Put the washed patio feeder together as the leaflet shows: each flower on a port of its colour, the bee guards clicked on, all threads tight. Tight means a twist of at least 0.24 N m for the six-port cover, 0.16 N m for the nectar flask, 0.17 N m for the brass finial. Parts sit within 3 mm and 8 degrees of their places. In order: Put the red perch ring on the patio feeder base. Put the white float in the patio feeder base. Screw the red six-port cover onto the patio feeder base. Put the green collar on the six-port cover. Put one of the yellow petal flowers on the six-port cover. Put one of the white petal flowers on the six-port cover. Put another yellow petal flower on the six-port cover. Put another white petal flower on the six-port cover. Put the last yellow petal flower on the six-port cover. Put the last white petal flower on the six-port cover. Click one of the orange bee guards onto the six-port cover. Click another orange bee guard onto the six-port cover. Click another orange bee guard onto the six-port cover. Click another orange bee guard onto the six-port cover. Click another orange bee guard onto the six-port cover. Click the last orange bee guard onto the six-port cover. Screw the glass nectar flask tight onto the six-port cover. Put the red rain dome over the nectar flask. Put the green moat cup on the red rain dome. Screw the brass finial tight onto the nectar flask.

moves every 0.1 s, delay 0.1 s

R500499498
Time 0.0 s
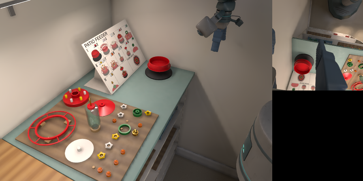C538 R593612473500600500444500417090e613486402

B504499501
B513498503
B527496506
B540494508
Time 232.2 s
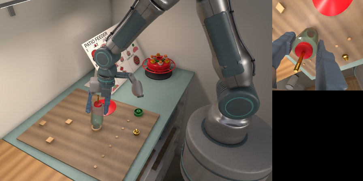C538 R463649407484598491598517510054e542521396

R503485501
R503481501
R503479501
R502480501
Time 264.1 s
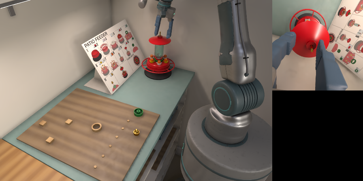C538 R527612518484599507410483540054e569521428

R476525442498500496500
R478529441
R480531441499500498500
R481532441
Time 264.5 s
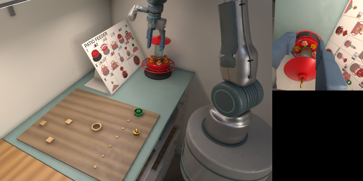C538 R516621495490599505409489541054e566517418

R481534442499500499500
R482534443499500499500
R482533442498500499500
R481533442
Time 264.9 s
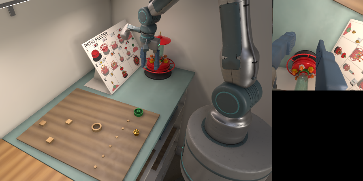C538 R508636471493600504409492541054e564516410

R481533442499500499500
R482534442
R482532445499499499500
R484529450
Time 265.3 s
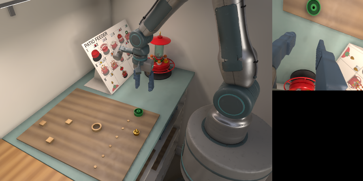C538 R501649450495600503409494541054e556517407

R487525461
R492519474
R495512487
R499505495499500500500
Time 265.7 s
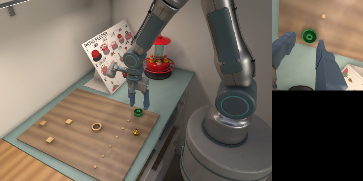C538 R494662430496600503409495541054e547519404

hold
hold
hold
hold
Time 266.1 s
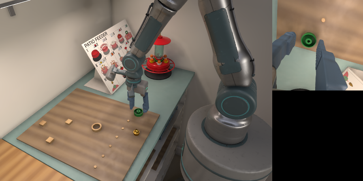C538 R494663429496600502409495541054e546520404

hold
R501499501
hold
hold
hold
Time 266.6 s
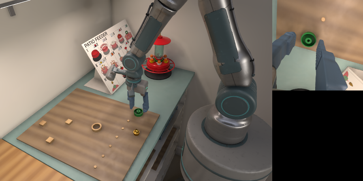C538 R494663429496600502409495541054e546520405

R501505501
R501511502
R501515502
R501515501
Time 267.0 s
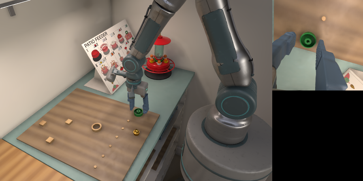C538 R494666430496600502409495541054e544521406

R502511499
R503507498
hold
hold
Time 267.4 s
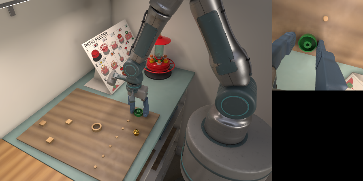C538 R495671430496600502409495541054e540524408

hold
R501499500499500500484
hold
hold
hold
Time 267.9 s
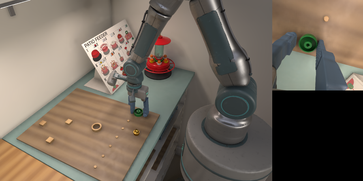C538 R495671430496600501409496541044e540524408

hold
R501499500501500500492
hold
hold
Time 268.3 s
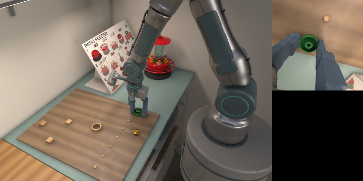C538 R495671430496600502409496541043e540524408

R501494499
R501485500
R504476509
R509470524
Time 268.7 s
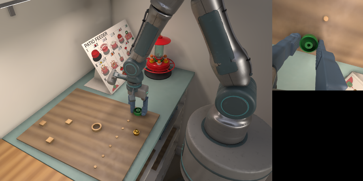C538 R495669430496600502409496541043e542522407

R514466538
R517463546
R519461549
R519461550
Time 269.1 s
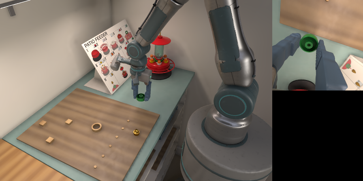C538 R499655444495600501409495541042e553518408

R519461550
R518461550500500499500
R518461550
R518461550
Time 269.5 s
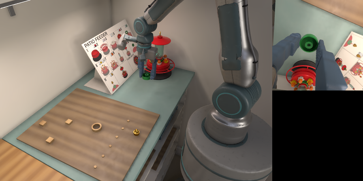C538 R507639465496600501409495541042e562516410

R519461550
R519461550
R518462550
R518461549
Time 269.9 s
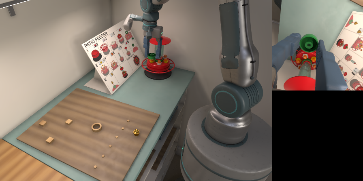C538 R515623486496600501409496541042e566516415

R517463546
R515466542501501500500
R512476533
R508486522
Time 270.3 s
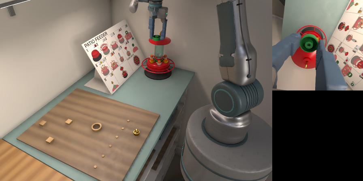C538 R522608506496600501409496541042e566519423

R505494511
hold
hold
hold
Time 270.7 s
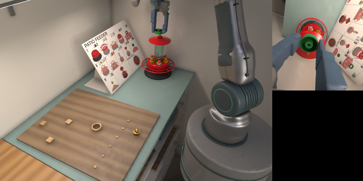C538 R524604513496600501409496541042e566521427

R500499499
R500499501
R503499508
R506498516
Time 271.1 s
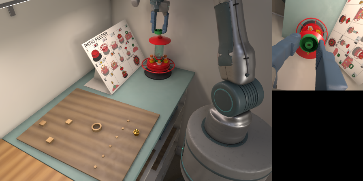C538 R524604513496600502409496541042e566521427

R509499522499500500500
R509500523
R506503516
R503505506
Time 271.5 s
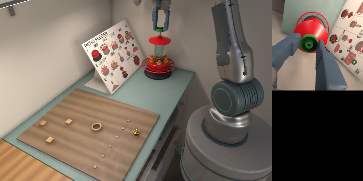C538 R527605522496600500409496541042e565525435

R501506500
R501506499
R501508499
R501510498
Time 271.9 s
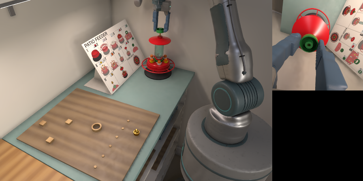C538 R527607524496600501409496541042e565526437

R500511498
R500511498
hold
R501502498
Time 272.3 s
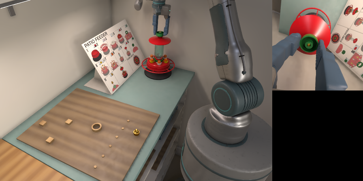C538 R527613524496600501409496541042e565527437

hold
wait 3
R500498498
R500498497
hold
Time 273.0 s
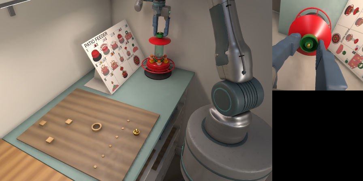C538 R527613524496600501409496541042e565527437

hold
hold
R500498498500500500510
R500498498500500500509
hold
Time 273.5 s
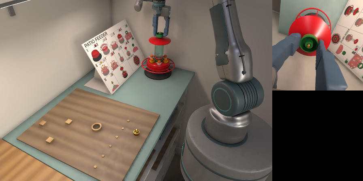C538 R527613524496600501409496541043e565527437

R501498499
R501494499
R500488499
R498482494500497500500
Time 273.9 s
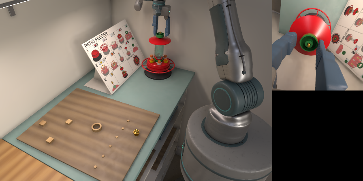C538 R527612524496600501409496541052e565526437

R497481485500491500500
R494490469501483501500
R490507452501474501500
R487519441500468501500
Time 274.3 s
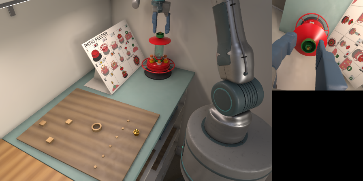C538 R525607515495600501403495524052e566523431

R487524439499466501500
R487524440499466501500
R487524439499466501500
R487524438499466501500
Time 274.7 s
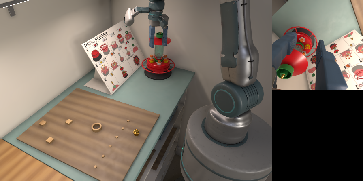C538 R520618491495600499403495475052e568517417

R488524439499466501500
R488524439499466501500
R487524439498466501500
R487524439498466501500
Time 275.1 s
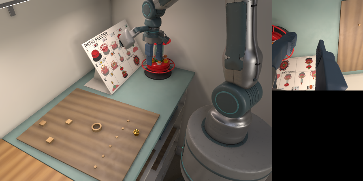C538 R514629465496600496427494432052e569514407

R487523440498466501500
R487524439498465501500
R487524439498465501500
R487524440498466501500
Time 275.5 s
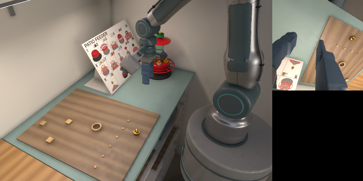C538 R509639440498600493470493405052e568513400

R488524440498466501500
R488524440498466500500
R487524440498466500500
R487523443497468500500
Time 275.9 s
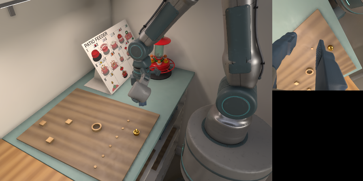C538 R504650415502600492520492402052e562514397

R489521448497471500500
R492517460498477501500
R495514474499486501500
R497509487499493500500
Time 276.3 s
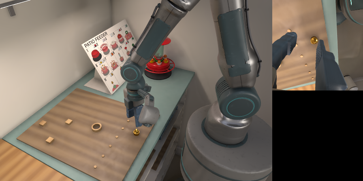C538 R500659395506600492555491417052e551516392

R498504495
hold
hold
hold
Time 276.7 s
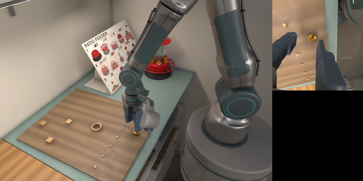C538 R499661393506599492558490419052e548517391

hold
hold
R501499502
hold
hold
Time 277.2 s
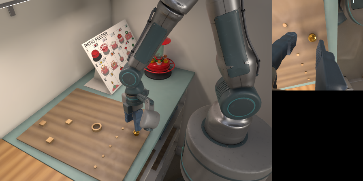C538 R499661393506599492558490419052e548517391

hold
R502507500500500500483
R503515499
R503519499
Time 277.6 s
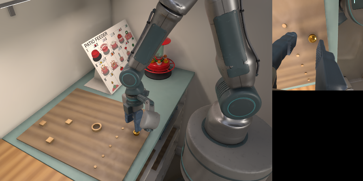C538 R499663393506599492558490419051e547518391

R502519498
R502516500
R501511501
hold
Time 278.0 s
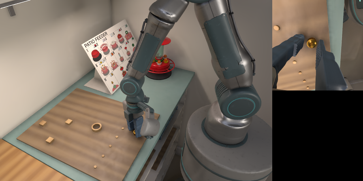C538 R499670393507599492558490419035e539521392

R501500501500500501500
R501499500
hold
hold
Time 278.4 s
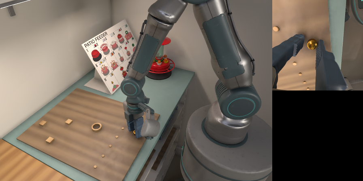C538 R499671393506599492558490419035e538522392

hold
R501499500500500500482
hold
hold
hold
